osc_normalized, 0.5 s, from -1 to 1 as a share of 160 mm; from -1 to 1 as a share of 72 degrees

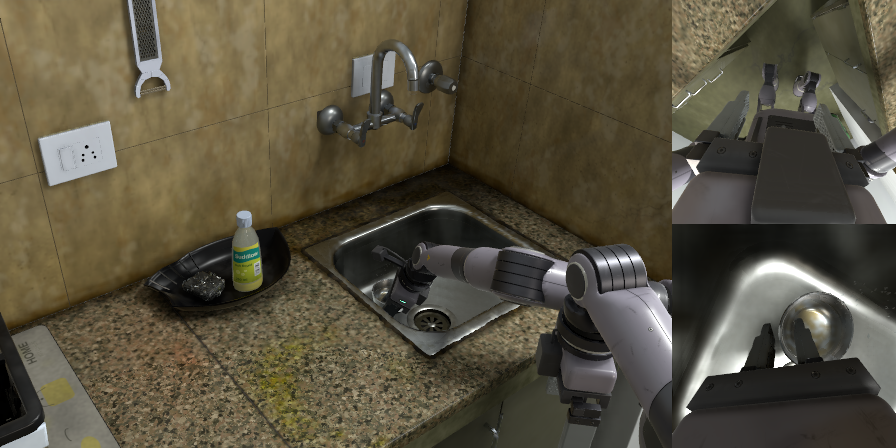R 563 -515 733, 40 -26 -88, -16 -96 21, 30. L 326 86 1105, 0 0 -100, 0 -100 0, 94. Camera 519 683 1745, 11 -83 -55, -99 -14 2

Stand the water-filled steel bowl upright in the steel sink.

[-0.031, 0.023, 0.096, -0.004, 0.004, -0.001, 0.30, 0.000, 0.000, 0.000, 0.000, 0.000, 0.000, -1.00]
